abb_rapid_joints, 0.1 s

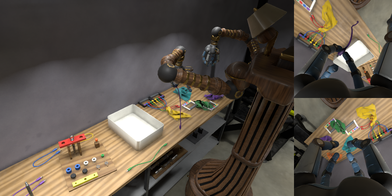R joints 58 103 -68 126 113 -99 65, 507 -213 486, 1 0 -100, 99 14 1, 44, tips 0 -32 178, 31 0 179, 0 31 178, -32 0 179. L joints 59 105 -83 126 106 -87 67, 533 225 402, 0 1 -100, -100 1 0, 163, tips 0 148 155, 17 0 179, 0 -34 132, -11 0 176. Torso joints 398. Base. Camera -287 1387 1170, 59 -60 -54, -69 -72 5
T_ROB_R: MoveAbsJ [57.9,102.6,-68.4,126.2,112.7,-99.1,64.6], vmax, fine, tool0;
T_ROB_R: g_MoveTo 43.5;
T_ROB_R: Set_thumb [0.0,-31.7,178.5];
T_ROB_R: Set_index [31.5,-0.1,178.6];
T_ROB_R: Set_middle [0.2,31.4,178.5];
T_ROB_R: Set_ring [-31.7,-0.1,178.7];
T_ROB_L: MoveAbsJ [59.3,104.8,-82.6,126.3,106.1,-87.4,67.3], vmax, fine, tool0;
T_ROB_L: g_MoveTo 163.0;
T_ROB_L: Set_thumb [0.0,148.3,154.8];
T_ROB_L: Set_index [16.9,0.5,179.0];
T_ROB_L: Set_middle [0.1,-34.2,132.3];
T_ROB_L: Set_ring [-10.7,0.1,176.3];
Set_torso [398.2];
Set_base [0.0,0.0,0.0];

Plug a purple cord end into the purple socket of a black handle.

T_ROB_R: MoveAbsJ [58.0,102.6,-68.3,126.4,112.8,-99.1,64.7], vmax, fine, tool0;
T_ROB_R: g_MoveTo 43.6;
T_ROB_R: Set_thumb [0.0,-31.8,178.5];
T_ROB_R: Set_index [31.3,-0.1,178.8];
T_ROB_R: Set_middle [0.2,31.5,178.5];
T_ROB_R: Set_ring [-31.8,0.0,178.7];
T_ROB_L: MoveAbsJ [59.4,104.8,-82.4,126.6,106.2,-87.4,67.4], vmax, fine, tool0;
T_ROB_L: g_MoveTo 163.1;
T_ROB_L: Set_thumb [0.0,148.0,155.0];
T_ROB_L: Set_index [5.5,-0.1,173.0];
T_ROB_L: Set_middle [0.1,-34.3,132.3];
T_ROB_L: Set_ring [2.4,0.6,168.7];
Set_base [0.6,0.5,0.0];
